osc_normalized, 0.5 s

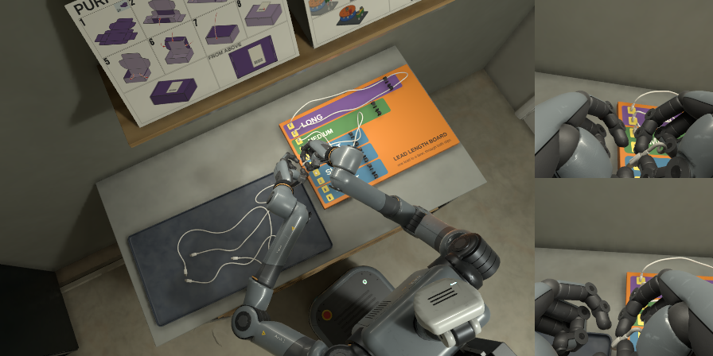R 610 -117 147, 10 51 -85, 86 -48 -19, 0, tips 16 33 108, 24 49 109, 6 44 64, -13 42 57. L 609 -97 146, -12 -72 -68, -99 1 16, 11, tips 17 -27 107, 26 -64 109, 6 -44 74, -13 -40 67. Base. Camera 286 218 1508, 25 -14 -96, -63 -77 -5

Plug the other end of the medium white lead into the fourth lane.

[0.127, -0.129, -0.052, -0.221, -0.153, 0.693, 0.99, 0.000, 0.000, 0.000, 0.000, 0.000, 0.000, 0.000, 0.000, 0.000, 0.000, 0.000, 0.000, 0.060, 0.453, 0.009, -0.030, 0.008, -0.094, 0.82, -0.003, -0.015, 0.000, 0.000, 0.000, 0.000, 0.000, 0.000, 0.000, 0.000, 0.000, 0.000, 0.000, 0.000, 0.000]
